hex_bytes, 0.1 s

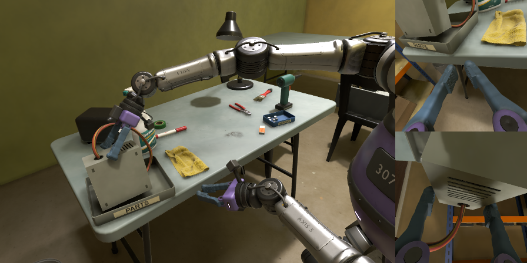R -277 375 609, -52 72 -46, 50 -18 -84, 85. L -18 519 569, -82 31 47, 50 0 87, 14. Camera 548, -3 48 88, 100 7 0

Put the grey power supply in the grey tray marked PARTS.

80980D82A8008008003DE800801800800800800DD2
